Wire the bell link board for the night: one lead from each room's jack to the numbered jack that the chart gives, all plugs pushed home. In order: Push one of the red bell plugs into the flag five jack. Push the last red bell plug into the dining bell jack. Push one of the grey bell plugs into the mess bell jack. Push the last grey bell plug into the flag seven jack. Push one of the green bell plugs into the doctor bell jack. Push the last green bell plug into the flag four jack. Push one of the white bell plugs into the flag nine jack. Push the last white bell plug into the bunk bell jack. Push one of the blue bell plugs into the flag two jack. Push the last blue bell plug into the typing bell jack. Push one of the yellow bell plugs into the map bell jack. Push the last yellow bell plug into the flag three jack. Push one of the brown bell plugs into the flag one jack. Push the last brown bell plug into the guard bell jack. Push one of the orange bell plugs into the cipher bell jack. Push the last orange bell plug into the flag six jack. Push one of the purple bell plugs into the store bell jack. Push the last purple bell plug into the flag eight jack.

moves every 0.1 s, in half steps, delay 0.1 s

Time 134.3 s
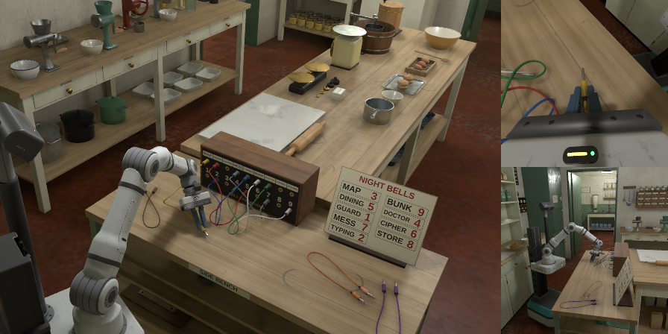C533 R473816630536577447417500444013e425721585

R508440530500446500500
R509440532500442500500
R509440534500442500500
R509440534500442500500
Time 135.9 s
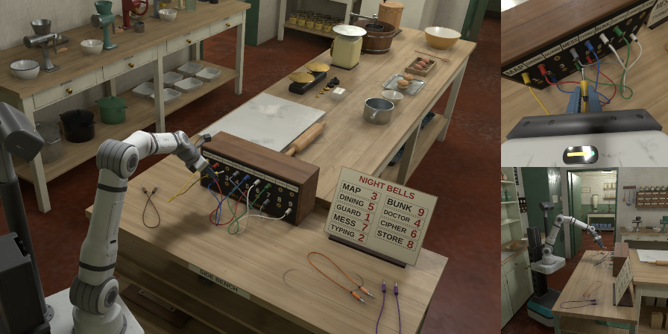C533 R480777664549577540564500423013e419702559

R512522558502450501500
R513540546502466501500
R511558534500482500500
R508566521501492498500
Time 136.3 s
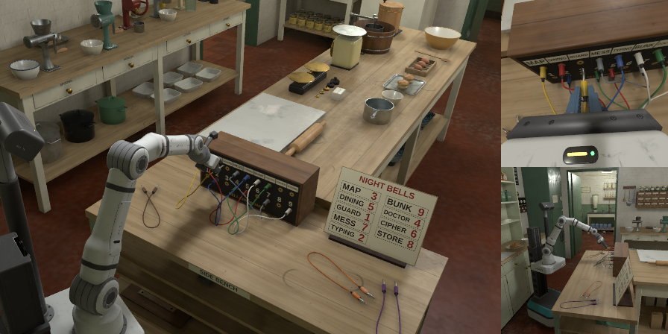C533 R483784675535577554584500445013e425707566

R506564514
R504558507
R505550506
R503546503
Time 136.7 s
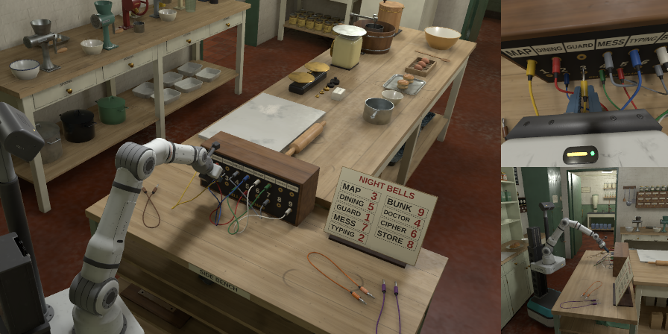C533 R484797678534577554585500447013e428711571

R501546502
R501546502
R501540502
R501526502
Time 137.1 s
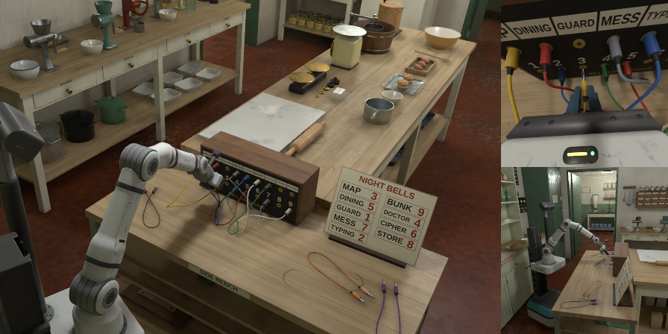C533 R485806679534576555585500447013e430714575

hold
hold
hold
hold
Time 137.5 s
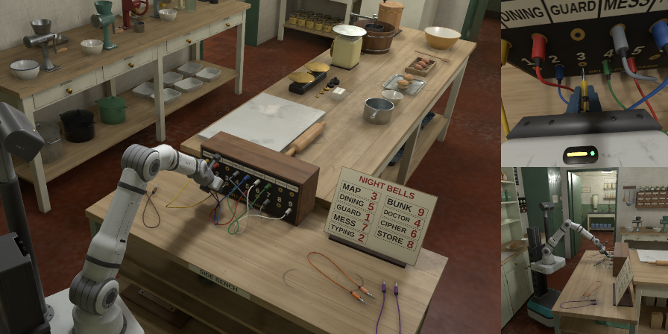C533 R485808679534576555585500447013e430715575

R505502506499500502500
R507502511
R510502516
R510502516
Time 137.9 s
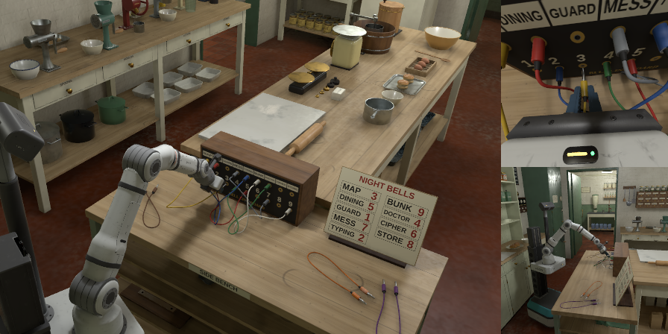C533 R486809680533577555585501447013e431716577

R511500518
R515502521
R515500525
R519498529
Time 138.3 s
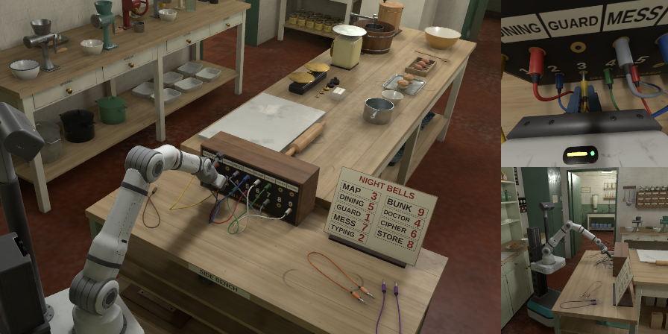C533 R488809684533577554585500447013e432719580

R520500531
R523500536
R518500530
R511500518
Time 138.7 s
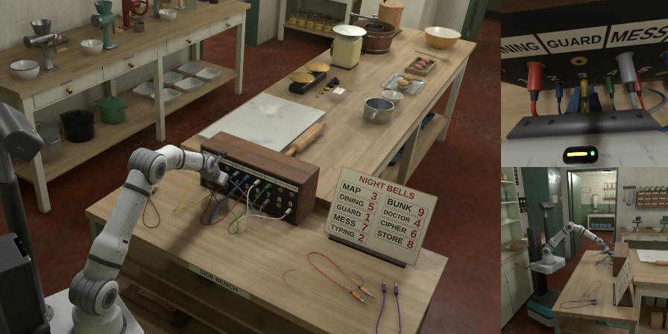C533 R490809687533578553585500447013e434722582

hold
hold
R506500508505500497514
R501500502
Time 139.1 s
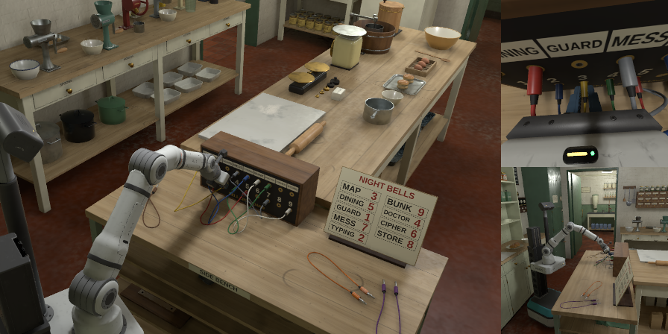C533 R490809687533578553585500447013e434722582

R500502500
R497498497
R494480492
R491458483
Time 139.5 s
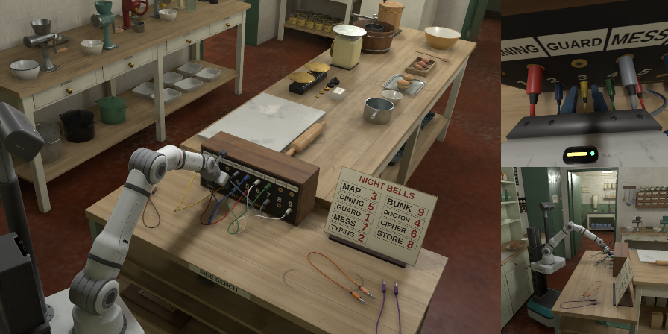C533 R490808687534577554585500447027e433720581

R483432472
R475416465500498500500
R462404459498496499500
R447400461500490500500
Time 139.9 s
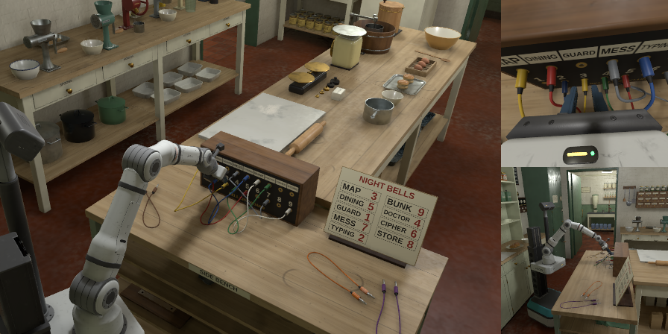C533 R486794681534577555585500448027e427710571

R416418479500476500500
R387446500499464502500
R371476518499454502500
R365494524500450500500
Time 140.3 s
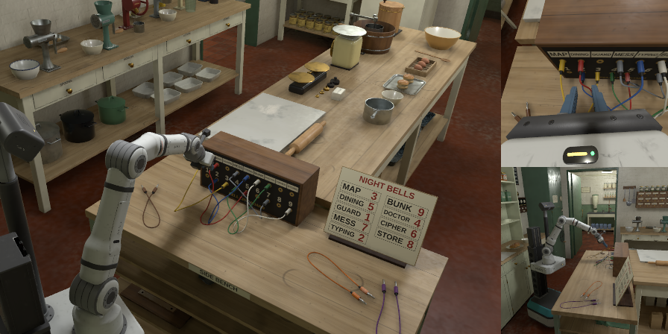C533 R467779678522577560594500465027e419703561

R367516527500446500500
R369534527500446500500
R375554527499446502500
R380568524499446502500
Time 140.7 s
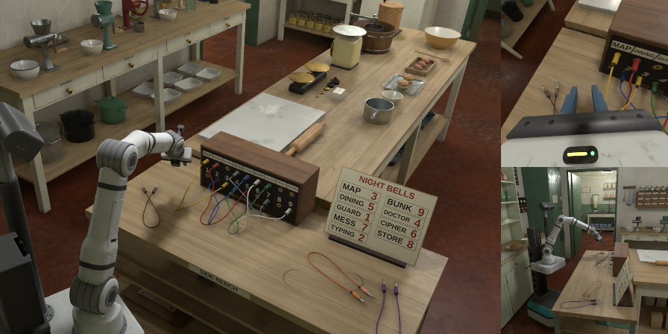C533 R439783683499577564600499502027e415704564

R387578522501448502500
R394582520502450501500
R404584519502454501500
R418582515499460502500
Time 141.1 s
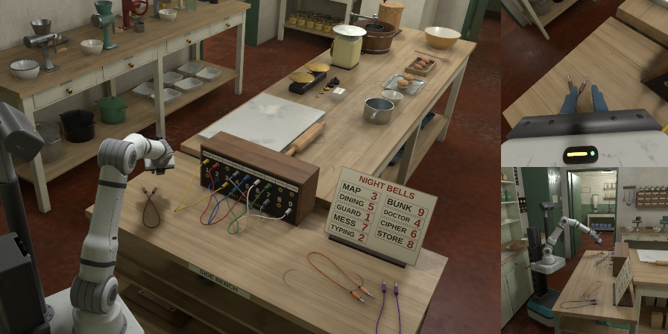C533 R416799688476577559593499538027e413710575

R451574510499476502500
R478560504500490500500
R496534499
hold
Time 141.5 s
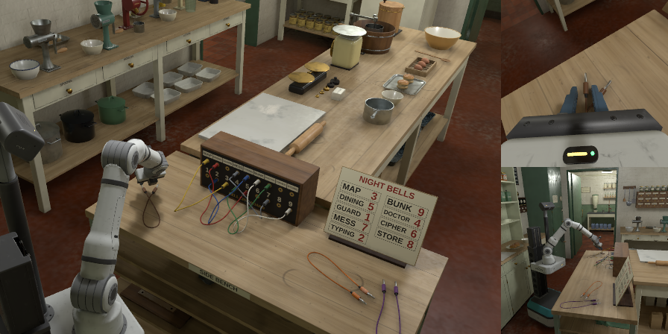C533 R407813690467577555586500551027e413715582

hold
R500500500
R499504502500500500496
R496514505500504500500
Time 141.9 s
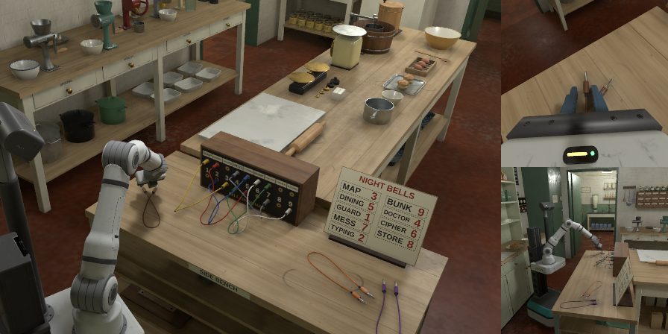C533 R407814690467577555586500551027e413715582

R495528511500508500500
R494536513500510500500
R495536511500510500500
R496532507
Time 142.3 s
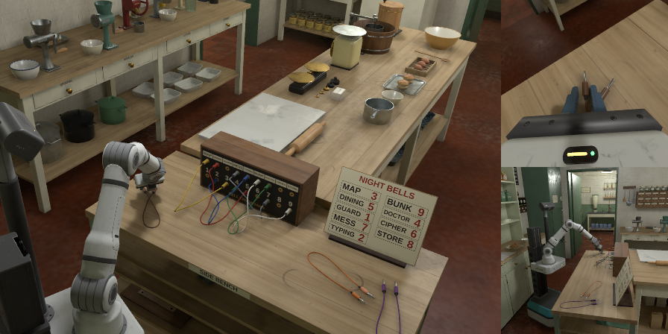C533 R406820692471577557589500546023e412718586

R498528506
R499522504
R500514500
R500506500
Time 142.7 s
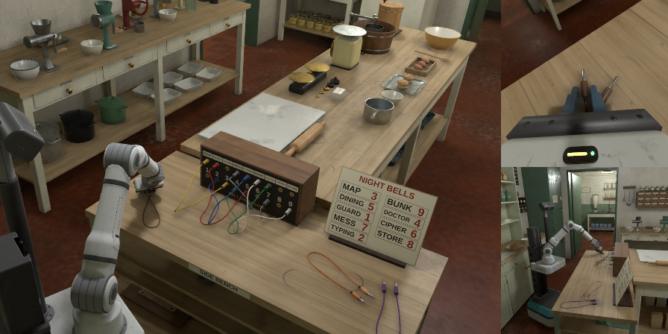C533 R406824693471577557589500545023e412721588

hold
hold
R499504502
R499502502500500500478
hold
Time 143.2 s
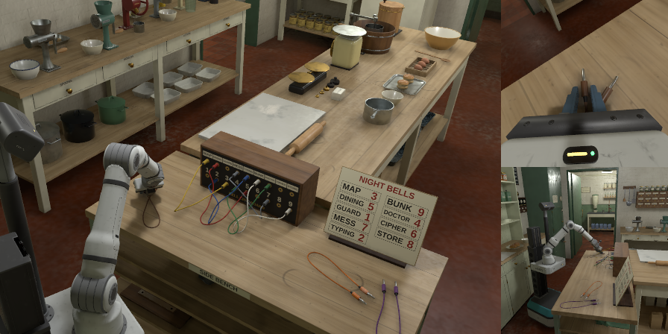C533 R406824693471577558589500545023e412721588

hold
hold
hold
R498502501
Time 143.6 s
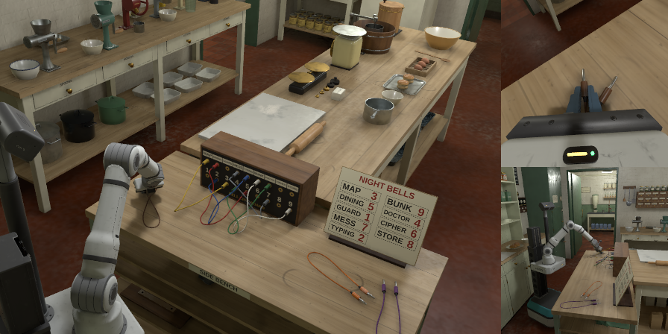C533 R406824693471577558589500545012e412721588

hold
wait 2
R500482500498502499500
R504462499496504499500
R520452496489512497500
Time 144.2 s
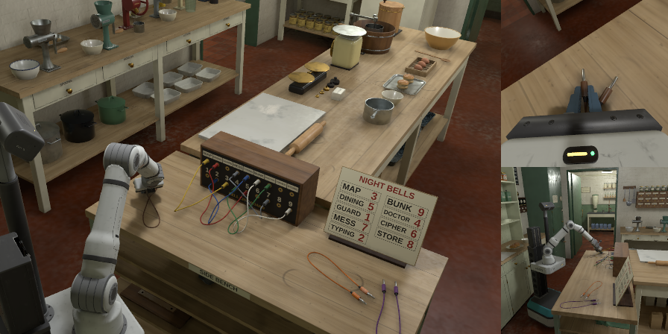C533 R406822693472577557590500544012e411719586

R536460492477522493500
R548466492470532489500
R557468490466538488500
R566466489467542492500
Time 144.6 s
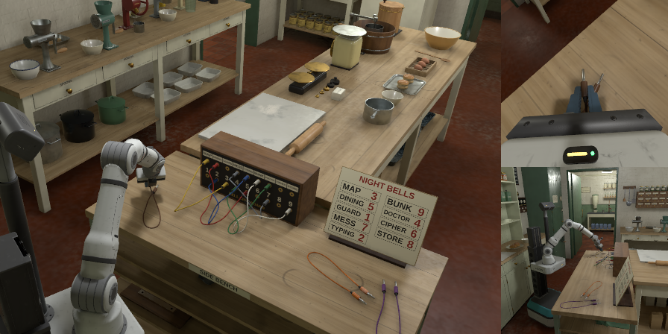C533 R414814692486587547596501528012e411717584

R573464486470546495500
R580460484482550497500
R582456483497554497500
R579456482513552498500
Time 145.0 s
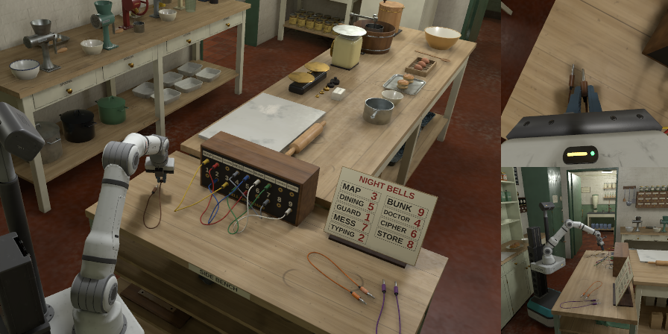C533 R430806689502594534600500494012e414716582

R572458484527548493500
R567462485533544489500
R563468485534540485500
R554492493529532486500
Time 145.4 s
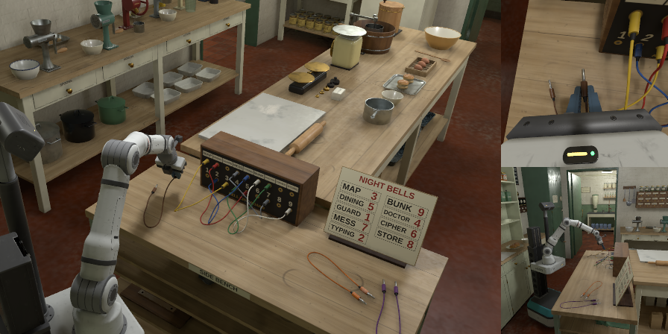C533 R445798685521585548592500460012e414709573

R546518501522524490500
R539536510512514493500
R538540513
R539538516
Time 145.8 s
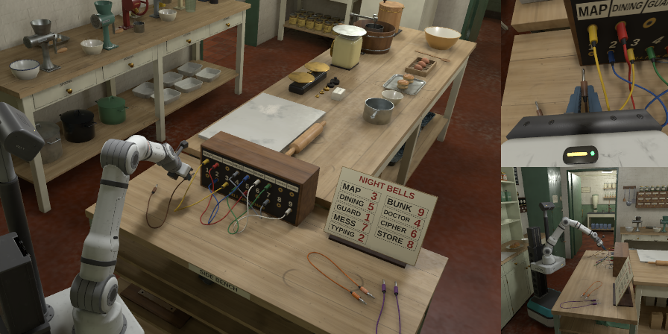C533 R454802686534577555585500448012e416711576

R543532517
R537524522
R528516525
R515510519
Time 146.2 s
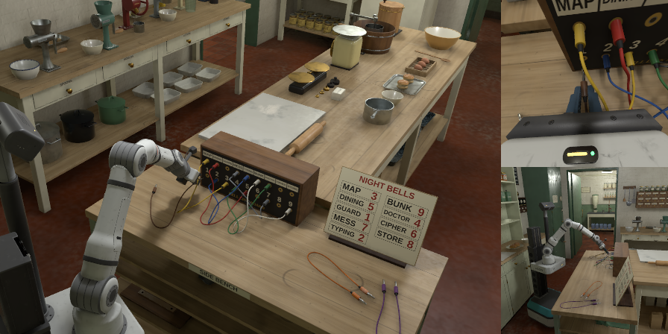C533 R462808690534577555585500448012e420716581

hold
R500498500
hold
hold
